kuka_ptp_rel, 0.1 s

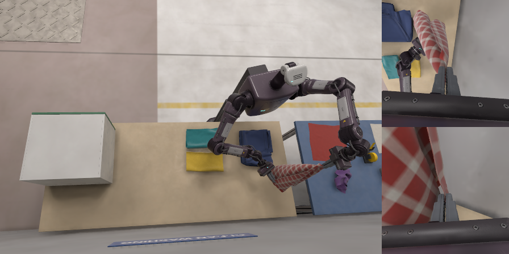R joints 54 37 -107 101 46 -36 56, 576 -28 1102, 91 35 -21, 36 -93 0, 2. L joints 153 3 -141 61 -57 76 -132, 573 61 1542, 17 -26 -95, 94 -24 23, 2. Torso joints 935. Base. Camera 544 -795 2686, -29 19 -94, 28 95 10

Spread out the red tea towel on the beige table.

R: GRIP(3.2)
L: GRIP(0.1)
